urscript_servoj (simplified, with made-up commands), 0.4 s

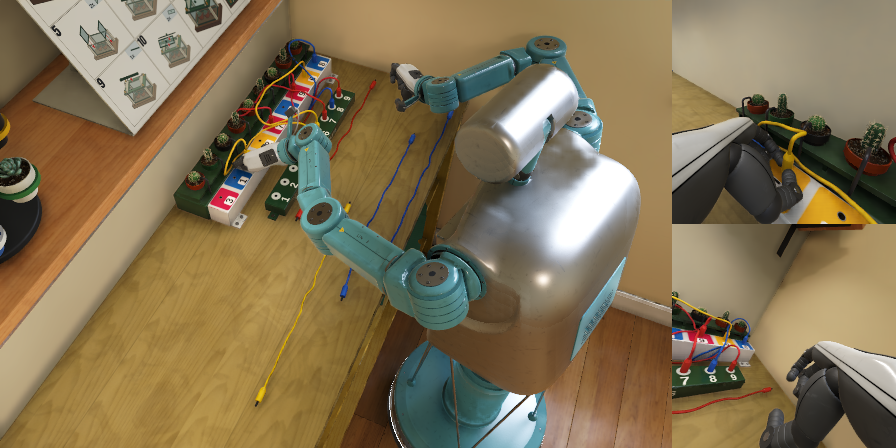R joints 88 55 -84 127 20 -96 107, 565 -267 942, 43 -4 -90, 74 -56 38, 27, tips 16 18 106, 16 77 108, 6 43 74. L joints 80 -2 -78 45 8 -79 149, 752 97 855, 70 -13 -70, -21 -98 -3, 2, tips 20 -35 106, 19 -58 108, 7 -45 62. Torso joints 225. Base. Camera -114 737 2035, 38 -44 -81, -75 -66 0
right: servoj([1.5281, 0.9566, -1.4654, 2.2217, 0.3470, -1.6783, 1.8692])
right: rq_move(183)
right: set_thumb([0.016, 0.018, 0.106])
right: set_index([0.016, 0.077, 0.108])
right: set_middle([0.006, 0.043, 0.074])
left: servoj([1.4018, -0.0307, -1.3646, 0.7925, 0.1458, -1.3856, 2.5969])
left: rq_move(249)
left: set_thumb([0.020, -0.035, 0.106])
left: set_index([0.019, -0.058, 0.108])
left: set_middle([0.007, -0.045, 0.062])
set_torso([0.225])
set_base([0.000, 0.000, 0.0000])

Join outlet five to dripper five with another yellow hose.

right: servoj([1.5289, 0.9562, -1.4652, 2.2206, 0.3472, -1.6782, 1.8684])
right: rq_move(182)
right: set_thumb([0.016, 0.017, 0.106])
right: set_middle([0.007, 0.043, 0.074])
left: servoj([1.4005, -0.0279, -1.3628, 0.7964, 0.1501, -1.3851, 2.5932])
left: rq_move(255)
left: set_thumb([0.020, -0.054, 0.095])
left: set_index([0.022, -0.040, 0.095])
